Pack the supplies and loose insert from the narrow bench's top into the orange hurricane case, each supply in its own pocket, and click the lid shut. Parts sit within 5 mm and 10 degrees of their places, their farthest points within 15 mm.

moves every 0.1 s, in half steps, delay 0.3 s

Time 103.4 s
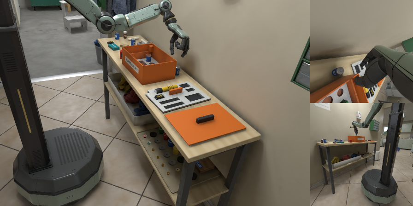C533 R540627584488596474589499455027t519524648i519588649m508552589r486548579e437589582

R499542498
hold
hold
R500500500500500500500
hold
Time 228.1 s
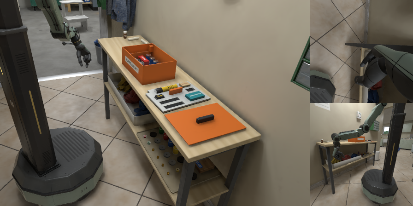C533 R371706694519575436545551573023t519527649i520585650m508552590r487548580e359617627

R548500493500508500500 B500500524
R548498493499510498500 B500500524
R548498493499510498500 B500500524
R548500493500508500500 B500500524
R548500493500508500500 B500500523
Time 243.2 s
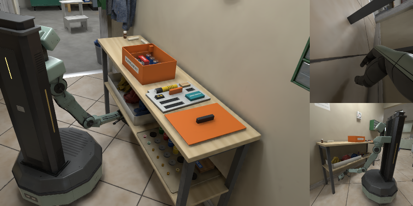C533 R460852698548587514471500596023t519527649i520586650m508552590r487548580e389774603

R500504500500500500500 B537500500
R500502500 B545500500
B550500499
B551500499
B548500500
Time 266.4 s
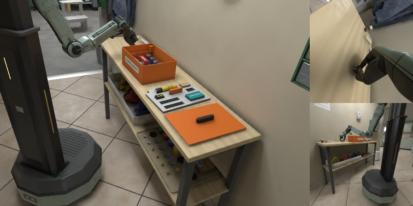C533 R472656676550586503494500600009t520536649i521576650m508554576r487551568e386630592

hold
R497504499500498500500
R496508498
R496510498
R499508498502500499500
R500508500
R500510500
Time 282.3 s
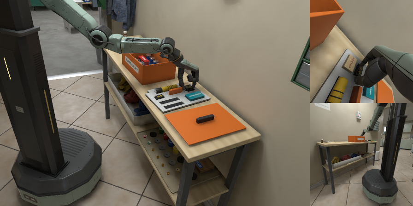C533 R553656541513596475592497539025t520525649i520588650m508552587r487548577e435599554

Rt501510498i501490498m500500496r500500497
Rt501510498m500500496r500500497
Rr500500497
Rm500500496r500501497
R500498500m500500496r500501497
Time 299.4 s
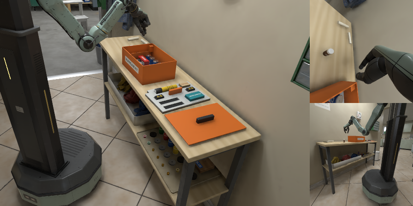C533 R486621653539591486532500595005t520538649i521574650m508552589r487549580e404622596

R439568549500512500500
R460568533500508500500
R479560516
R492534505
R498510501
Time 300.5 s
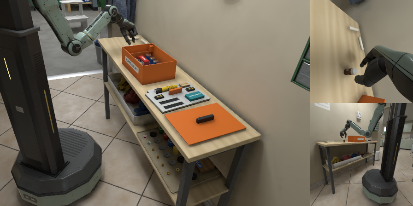C533 R466643670537591481545500589021t519528649i520584650m508552589r487549580e383630597

R500528500
R500516500
hold
R500500500502500499500
Rt500503500i500498500
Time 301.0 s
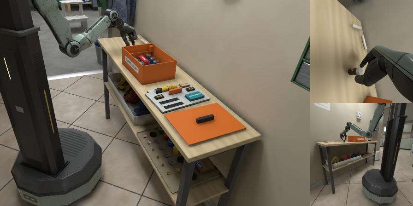C533 R466650670537591481545500589018t520530649i520583650m508552589r487549580e381631594

Rt500506500i500495500
Ri500495500
Rt500505500i500494500
Rt500501500i500497500
Rt500505499i501495499r500500499
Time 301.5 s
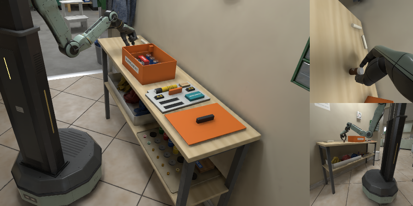C533 R466651670538591481545500589015t520532649i520581650m508552589r487549580e381631594

Rt501510497i502491497m500500497r500500496
Rt501513496i502488496m500500496
Rr500500496
Rt501513497i501488497m500500496r500500497
Rm500500496r500500497
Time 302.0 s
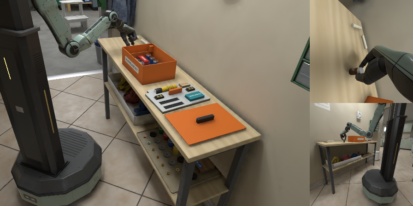C533 R466651670538591481545500589009t520536649i521577650m508552589r487549578e381631594

Rm500500496r500500497
Rm500500496r500501497
R500494500
R501468497m500500496r500501497
R503438493
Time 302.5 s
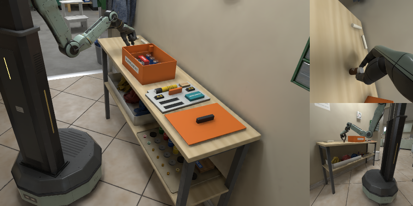C533 R466651670538591481545500589008t520537649i521577650m508552582r487549573e381631594

R511418483m500501497r500501497
R518410472
R527414457
R536422446
R543436434
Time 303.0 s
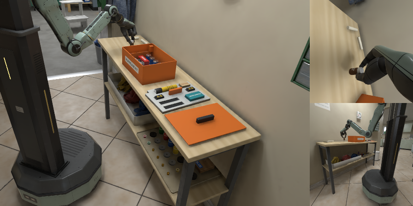C533 R467639668538591482545499589008t520537649i521577650m508552577r487550569e384630597

R548450426
R550462420
R551472417500498500500
R553480416
R553488416
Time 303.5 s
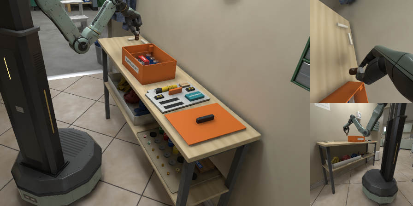C533 R477620652538591482545499589008t520537649i521577650m508553576r487551568e396626597

R553494416
R554496415
R554500415499500498500
R553506413
R552510414
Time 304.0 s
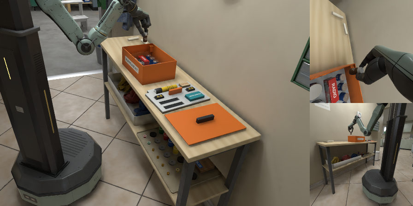C533 R491615628538591483544499590008t520537649i521577650m508553576r487551568e405623588

R553516416
R552524419
R550532420500498500500
R546542425
R543554430499500498500
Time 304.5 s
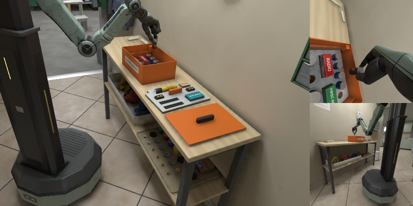C533 R506617604539591483544499590008t520537649i521577650m508553576r487551568e412621576

R533570445
R524580460
R514574477
R503558491
R499534498
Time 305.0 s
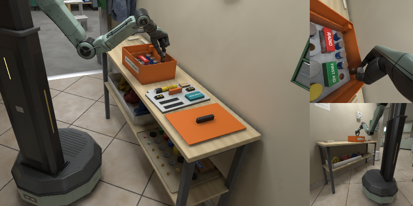C533 R518631584538591483543499590008t520537649i521577650m508553576r487551568e413620567

hold
hold
hold
hold
R499502503
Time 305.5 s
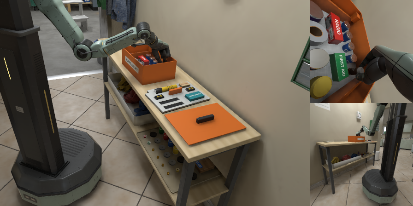C533 R520644580539591483543499590008t520537649i521577650m508553576r487551568e410623566

R499506503501500502500
R500510500502500503500
R500510500
R500508500
R498508501
R498508501
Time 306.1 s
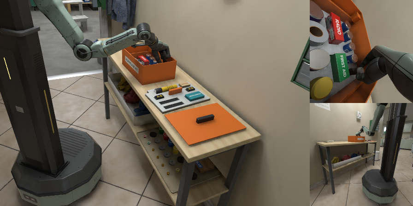C533 R520645581538591483543499590008t520537649i521577650m508553576r487551568e410623566

R500510500
R500510500
R500510500
R500508500
R500508500
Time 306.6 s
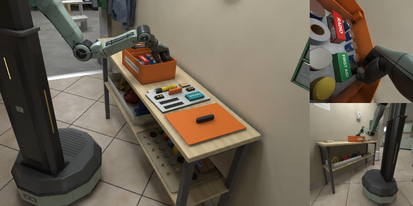C533 R520648581538591484543499590008t520537649i521577650m508553576r487551568e409623566

R500508500
hold
hold
Rt502507498i501492498r500501500
Rt500501500i500499500r500501500
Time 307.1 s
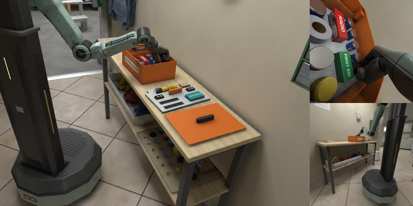C533 R520650581538591484543499590008t519537649i521577650m508553576r487551568e409623566

Rt500499500i500501500r500499500
Rr500499500
Rt500499500i500501500
Ri500501500
Rt500496500i499504500
Rt500494500i499505500m500498504r500499505
Rt500495500i499503500m500498508r500499506
Rt500498500i500500499m500498509r500499506
R499486503i500499500m500500505r500499507
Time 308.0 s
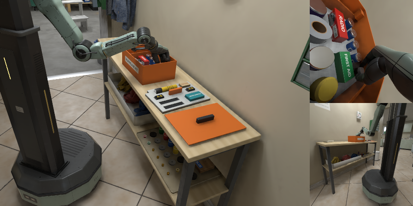C533 R520650581538591484543499590012t519535649i520580650m508553576r487550568e408623566

R499452506m500500503r500499506
R497422514501500502500m500500503
R493410530502502503500m500500503r500500502
R489412550503504505500
R485428569503506508500m500501502
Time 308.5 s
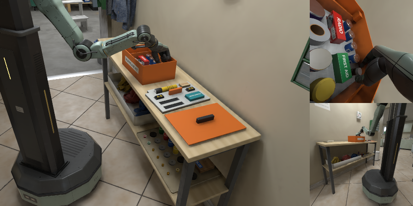C533 R520645581538591484543498590017t519530649i520583650m508551585r487548577e410623566

R482444583504508509500
R482462593507510510500m500501501
R482478597508510512500m499501501
R480490598509510513500
R479498600510512512500
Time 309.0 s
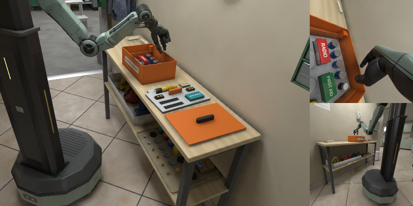C533 R517624597532593485547498588017t519530649i520583650m508551588r487548579e417618573

R480508601510514512500
R480512601510514512500
R479516600513512513500
R479518597513512513500
R479518597513514513500
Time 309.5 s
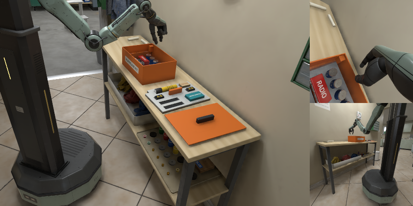C533 R511622625519598490558497582018t519530649i520583650m508552589r487548579e419615585

R479518597514514510500
R479520597514514510500
R479520597515514512500
R479518597515514509500
R479518597515514509500
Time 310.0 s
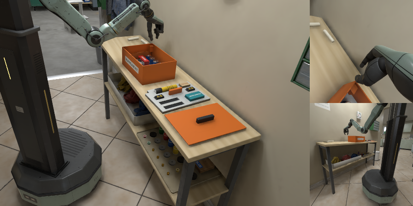C533 R505627653506600500568496573018t519530649i520583650m508552589r487548579e417614597

R479522597515514509500
R479524597514512507500
R479524597514512507500
R478526595514512507500
R477530593513512506500
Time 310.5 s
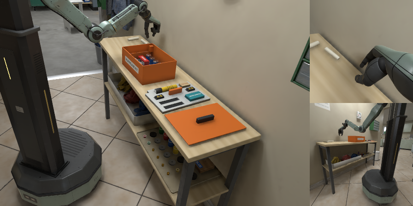C533 R499633681496599513578495562018t519530649i520583650m508552589r487548579e415611607

R479534592512510504500
R481540589511508502500
R485546576508508502500
R490548554506506501500
R493540530504502500500
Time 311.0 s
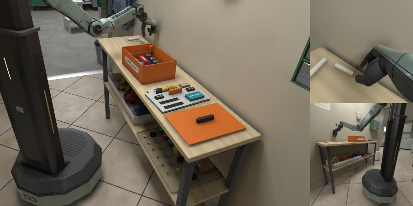C533 R493641708491596525585494553018t519530649i520583650m508552589r487548579e412606618

R498522511
hold
hold
hold
hold
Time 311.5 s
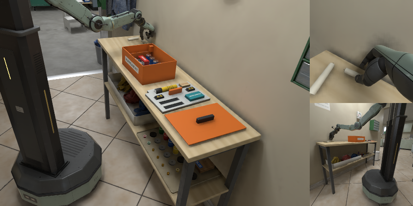C533 R491652722490595530587493549018t519530649i520583650m508552589r487548579e412601625

R497520502
R493538507t500502500i500497500
R492538510t501505499i501495499
R494528509t500502500i500497500
R498516504i500499500
Rt500499500
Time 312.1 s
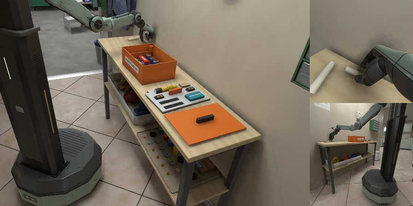C533 R490656723491595530587493549017t519531649i520582650m508552589r487548579e412601625

hold
Rt500502500i500497500
Rt500505500i501494500
hold
Rt500505500i501494500
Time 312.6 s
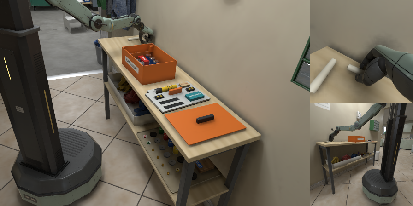C533 R489660724491595530587493549014t520533649i520580650m507552589r487548579e412601626

Rt500501500i500496500
Rt500504498i500494498m500500499
Rt500510497i501490496m501500497r500500497
Rt501512497i502489496m501500496r500500496
Rt500508498i501494498m500500496
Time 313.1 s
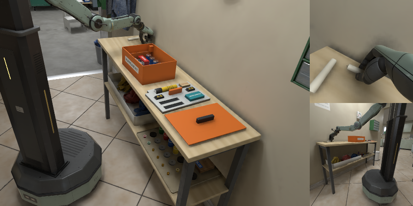C533 R489660724491595530587493549007t520536649i521574651m507552589r487548579e412601626

Rt500506499i500496499m500500496r500500497
Ri500496499m500500496r500500497
Rm500500496r500500497
Rm500500496r500501497
R500494500
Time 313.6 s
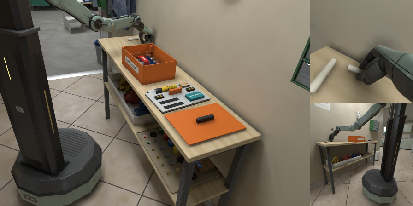C533 R489660724491595530587493549006t520537648i521573650m508552584r487548575e411601626

R500464496m500501497r500501498
R502432489
R506410472501504502500t501506498i501494498r500501498
R508406454501506502500t501508498i501493498m500500499
R511416436500508500500t501509498i501491498m500500498r500501498
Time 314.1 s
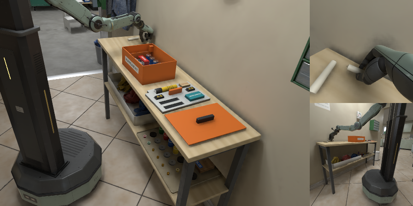C533 R489655723491595530587493549007t519537649i521573650m508553579r487550571e411602625

R515430421498510501500t502511497i502490497r499501498
R518446407499514503500t502512497i502488497
R519458400499516503500t502513496i502487496
R521470396499516503500
R521478393499518503500
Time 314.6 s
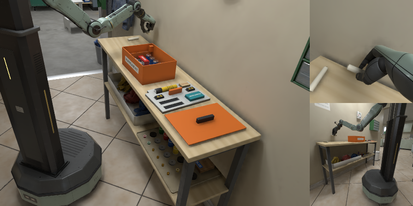C533 R492632707493595532591492542006t519538648i521573650m508554576r486551568e410608618

R520488392499520503500
R520492392499522503500
R520496392499522503500
R522498390499524503500
R522502390498524501500
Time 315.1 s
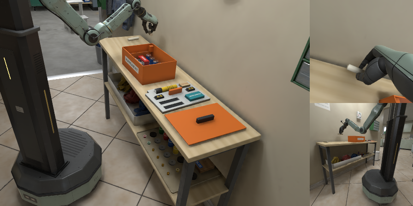C533 R498626677498594534597494525006t520538648i521573650m508553576r486551568e409616605

R522502390500524500500
R519502390501524502500
R519500390499526503500
R520500392499526503500
R521502393501526502500
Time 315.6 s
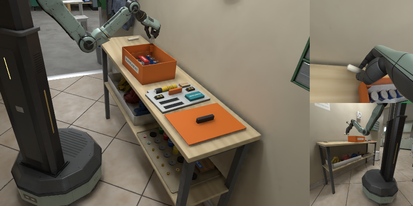C533 R503625647504594535600495502006t520538648i521573650m508553576r486551568e406622593

R520500392500526500500
R519500393498526501500
R520500394501526502500t502510497i502490496m500501499
R521500393501526502500t502512497i502488496
R520500392500526500500
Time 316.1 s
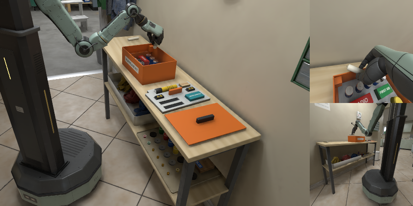C533 R509625617511593534597496478006t520538648i521573650m508553576r486551568e405625583

R520500394500528500500t501512497i501489497
R520500394500528500500t502513496i502488496
R520498394500526500500
R520500394500524500500t501510497i502489497
R520502394500524500500t501509498i501491498
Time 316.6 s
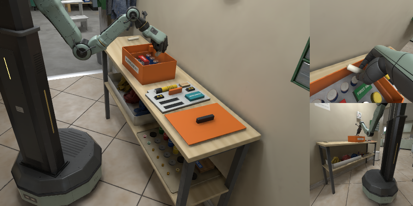C533 R514626587519593532588498453006t520538648i521573650m508554575r486551568e405625574

R520500394500524500500t501510497i501490497
R520498394500524500500t501512497i501488496
R520500394500524500500i502487496
R520504394500522500500
R520508394500522500500
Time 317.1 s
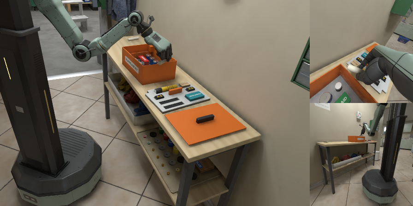C533 R520626557526593528575499434007t520538648i521573650m508554575r486551568e409623565

R521514396502522499500
R522520398501520497500
R517530398499518498500
R516540404499516498500
R518554410500514500500
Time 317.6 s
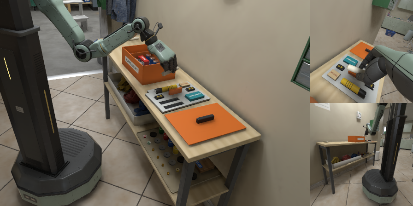C533 R526628527531592524560500420006t519538648i521573650m508554575r486551568e414619555

R514570426500512500500
R512582445499508498500
R507580470
R501564487499502498500
R499538498
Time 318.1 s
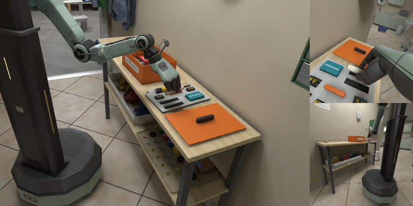C533 R530643502533592520549501413006t519538648i521573650m508554575r486551568e416616546

hold
Rt502511497i502490497
Rt502506498i501494498
Rt501505499i500495499m500500501
Rt501505499m500499502r500500501
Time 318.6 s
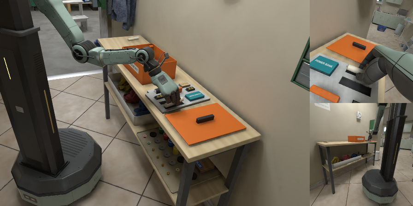C533 R531655499534592520548501412006t519538648i521573650m508554575r486551568e414616545

hold
hold
R500500500
R500504500498502501500
R500508500
R501510502
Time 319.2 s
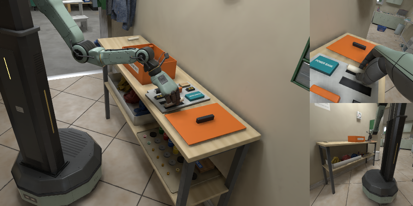C533 R531655499534592519548501412007t520537648i521574650m508553577r486551568e414616545

R498510501
R493506497
R491502494
R492498495497500502500
R498500501492500510500
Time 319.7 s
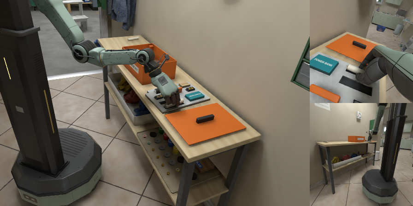C533 R531657499534592518547500412007t520537648i521574650m508553577r486551569e414617546

R504502502493500514500
R506502501
R504502502
Ri501494498m500500501
Rt500507498i501492497m500501500
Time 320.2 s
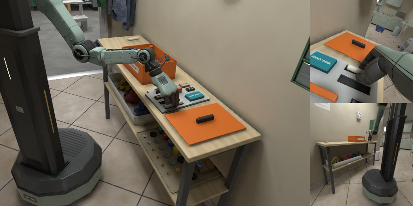C533 R530657498528595515547500412007t520537648i521574650m508553577r486551569e416615546

Rt501509498i502491497
Rt501510497i502489497m500501499r500500499
Rt501505499i501494499
R500500500t500501500i499500500m500499500r500500501
R500498500t500499500i499501500m500499501r500500501
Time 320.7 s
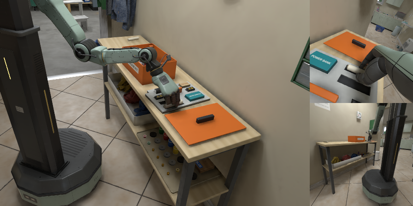C533 R530657499527595515547500412007t520538648i521573650m508554577r486551569e417615546

Rt500499500
Rt500498500i500501500
Rt500498500
Rt501496500i500503499
Rt500497500i499504499m500499505r500498504
